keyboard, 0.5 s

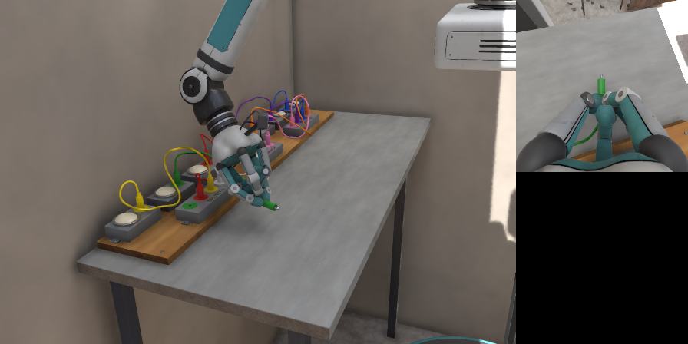R -12 405 847, 44 78 -45, -88 47 -6, 18, tips 0 20 114, -5 5 130, 4 9 144, 15 -16 88, -11 -1 145. Base. Camera 473, -2 38 92, 100 5 0

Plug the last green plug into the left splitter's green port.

> a43 r59 w8 i9 e8 j30 thumb 0 0 1 index 0 1 -1 middle -1 -1 -1 little 1 1 -1
